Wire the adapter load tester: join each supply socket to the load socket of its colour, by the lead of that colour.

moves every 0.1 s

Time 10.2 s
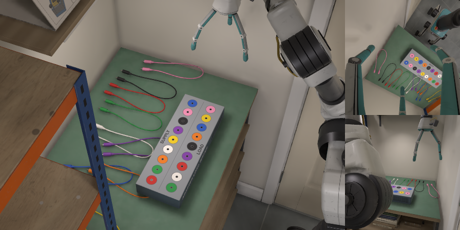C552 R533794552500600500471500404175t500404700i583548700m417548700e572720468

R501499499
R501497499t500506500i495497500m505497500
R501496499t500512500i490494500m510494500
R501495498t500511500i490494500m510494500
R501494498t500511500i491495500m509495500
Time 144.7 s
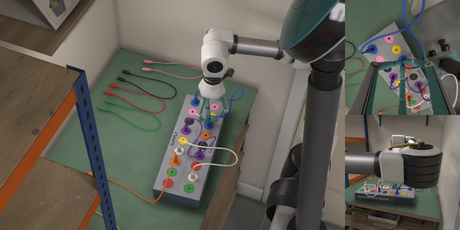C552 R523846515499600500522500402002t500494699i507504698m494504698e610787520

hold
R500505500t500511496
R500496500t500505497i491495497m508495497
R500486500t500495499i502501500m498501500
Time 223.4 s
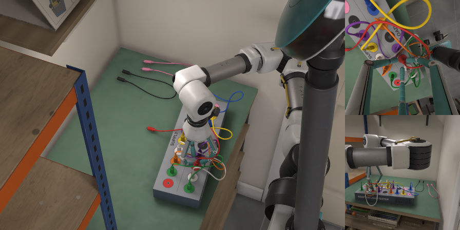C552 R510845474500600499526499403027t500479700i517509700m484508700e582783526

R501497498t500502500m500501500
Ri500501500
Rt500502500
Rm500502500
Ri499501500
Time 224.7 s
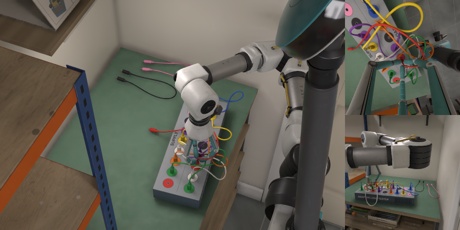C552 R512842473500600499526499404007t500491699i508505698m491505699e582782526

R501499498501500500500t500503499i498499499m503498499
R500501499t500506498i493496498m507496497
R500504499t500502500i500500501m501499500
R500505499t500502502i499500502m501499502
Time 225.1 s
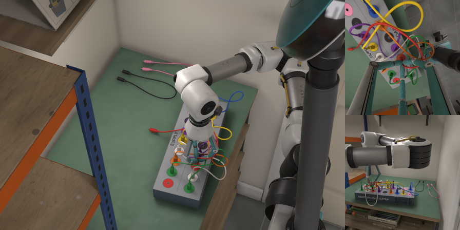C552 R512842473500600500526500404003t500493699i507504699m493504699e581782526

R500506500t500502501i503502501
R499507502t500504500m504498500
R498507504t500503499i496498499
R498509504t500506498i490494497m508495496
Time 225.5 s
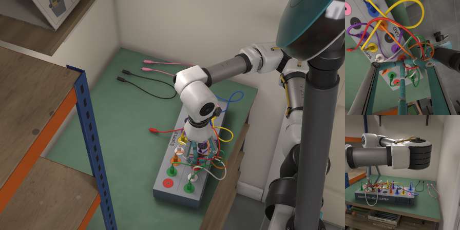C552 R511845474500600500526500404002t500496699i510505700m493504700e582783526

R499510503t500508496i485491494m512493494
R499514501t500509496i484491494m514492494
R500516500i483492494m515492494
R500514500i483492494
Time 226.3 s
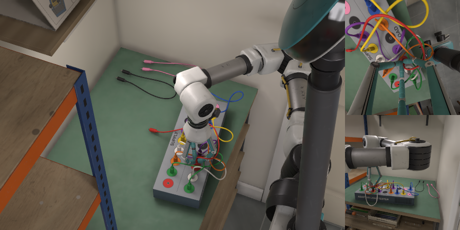C552 R511847475500600500526500404001t500496698i509503699m493502699e582784526

R501510499m510497497
R502504499t500500499i493498498m505499498
R502495499t500491501i501503500m497504500
R501485499t500486502i507506501m491507501
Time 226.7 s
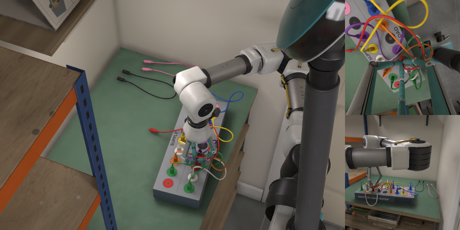C552 R511846475501600500526500404008t500490698i510504698m490504699e582784526

R501473499t500487501i509507501m491508501
R499458500i507505501
R494448505500499501500t500498500i504503500m498501500e496485499
R483448519501494502500i502502500e495485499
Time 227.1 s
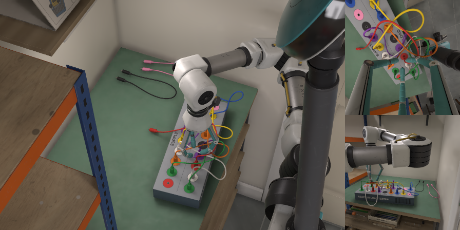C552 R509832477500600500527500404028t500480699i518510699m483510699e581781526

R472456534503488503500i500501500e494486499
R462476547505483504500i499499500
R458496553507479505500
R458518553508476506500i499499500
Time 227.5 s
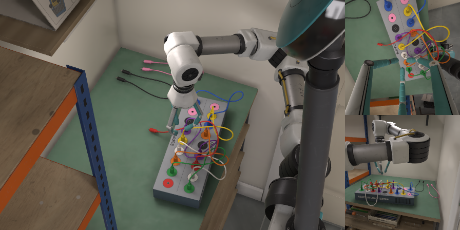C552 R496825493495600504546506412027t500480699i517510699m483510699e577777526

R462535549509475506500
R468550542510476506500
R472559535510477506500
R477560529509481505500
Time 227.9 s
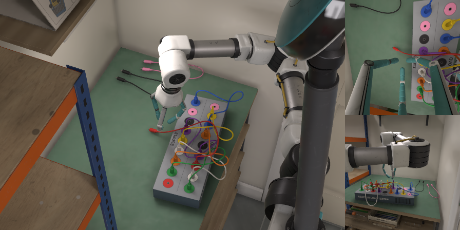C552 R484842509486598512569518430027t500480699i517510699m483510699e578782526

R481555524506486503500e504514501
R485543518504492502500e499509500
R489531513
R494517506
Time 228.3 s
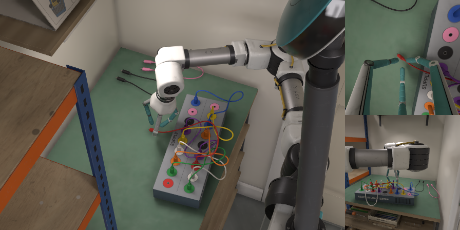C552 R478857516483598514575522437027t500480699i517510699m483510699e577786526

hold
hold
R501499499
hold
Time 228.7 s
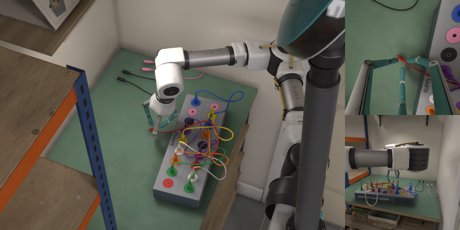C552 R478858516483597515575523437027t500480699i517510699m483510699e577786526

hold
hold
R499512501500499500500
R497524503500498500500
R497528503
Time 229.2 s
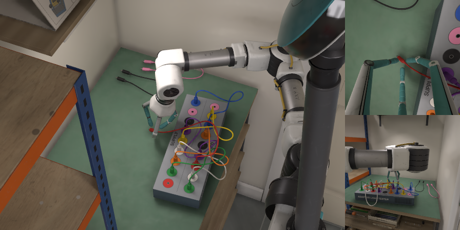C552 R478862517483597514575522438027t500480699i517510699m483510699e577787526

R497521502
R499511500501499501500
hold
R501504499501500501500
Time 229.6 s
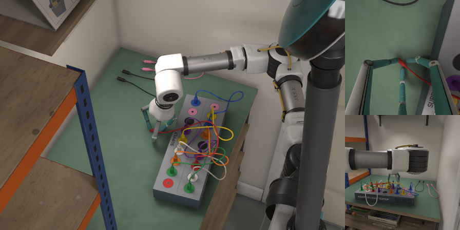C552 R476866517481597515576524439026t500481699i517510699m483510699e577789526

R501504500501500501500t500500501
R501504500502500502500
R501505499503500503500t500498501i498499500m502499500
R501505499504500505500t500501500i497498499m504498499
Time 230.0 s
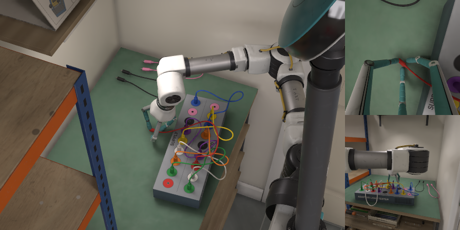C552 R476867518478596517575528440025t500481699i517509699m483509699e578789526

R500505500506500507500t500506498i491495497m508496497
R499504501507500508500
R499503501507500509500t500504499m504498499
R500502500507500508500
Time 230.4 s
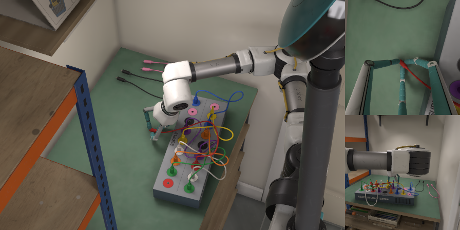C552 R475867519471593524572538442013t500485697i510507697m490506697e582789526

R500501500506500507500i498497500
R500497500t500504500i496496500m505498499
R500492499502500502500t500506499i495496499m507497498
R500483499t500508498i493495497m508496497
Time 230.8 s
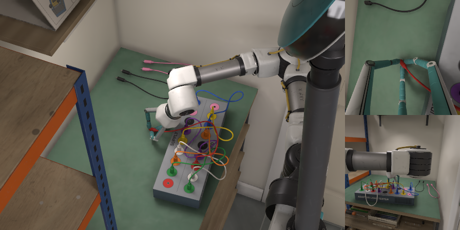C552 R475867519464589529569546445011t500486698i510506698m491505697e585790526

R500475498t500506499i492495497m507497498
R501478498i491495497
Rm507497498
R501496499m508497497
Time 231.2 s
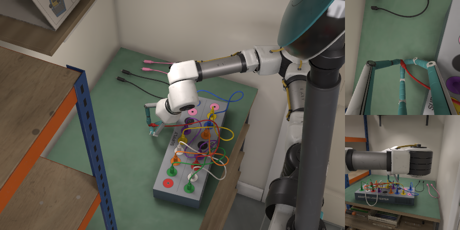C552 R475860519464588529569547445010t500487698i510506698m491505697e585788526

hold
hold
R500485498t500510496i486491494m514494494
R500470499t500513495i482489492m517492493
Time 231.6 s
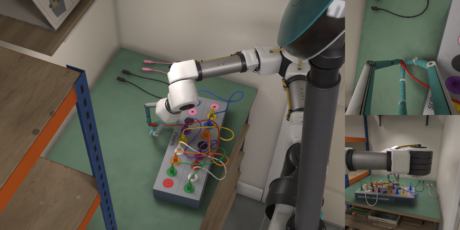C552 R475859519464588529569547445009t500488698i510505698m492505697e585788526

R499449499497500497500t500513495i481489492m518491493e495486500
R500434498494500493500i480488491m518491492
R500427491489500487500t500513495
R501429479486500483500i479488490m519491491
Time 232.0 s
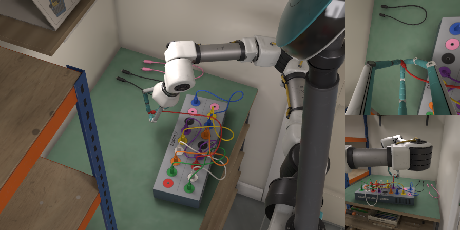C552 R475840519470592524572538442008t500489697i510505698m493505697e581783526

R505446460483500480500t500515495i477487490m520490491
R508466443482500478500
R511484433482500477500e454489494
R512493429482499477500t500514495i477487489m521490491
